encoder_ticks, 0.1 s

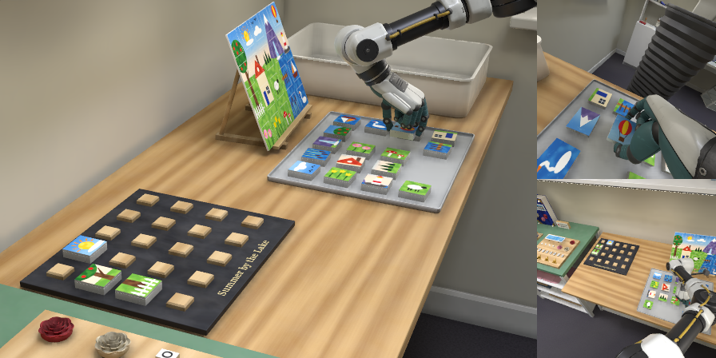R joints -13 69 63 87 -107 -140, 108 -642 54, -24 -13 -96, -47 88 -1, 29, tips 15 16 124, 15 77 126, 6 43 65, -10 41 58, -22 41 53. Torso joints 399. Base. Camera 1396 437 686, -59 -69 -42, -77 64 3
1901,2832,2763,3035,835,456,29,15,16,124,15,77,126,6,43,65,-10,41,58,-22,41,53,399,0,0,2048

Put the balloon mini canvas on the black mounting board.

1916,2849,2811,3129,840,614,15,15,22,123,15,71,125,6,45,65,-10,41,58,-21,41,52,399,0,0,2048
